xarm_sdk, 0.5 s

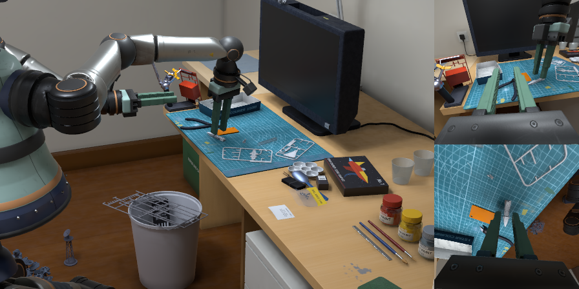R 542 -337 36, 7 16 -98, -92 38 0, 21. L 553 -189 97, 64 -77 -1, -77 -64 0, 26. Camera -1091 -1053 780, 84 37 -41, 41 -91 0
right.set_servo_cartesian([542.3, -336.7, 36.4, -179.9, 10.0, -112.4])
right.set_gripper_position(225)
left.set_servo_cartesian([552.6, -189.0, 96.9, 149.3, -89.6, -19.5])
left.set_gripper_position(281)

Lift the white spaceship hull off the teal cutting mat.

right.set_servo_cartesian([541.9, -334.4, 17.3, -180.2, 10.2, -113.0])
left.set_servo_cartesian([552.7, -188.8, 96.9, 147.8, -89.6, -18.0])
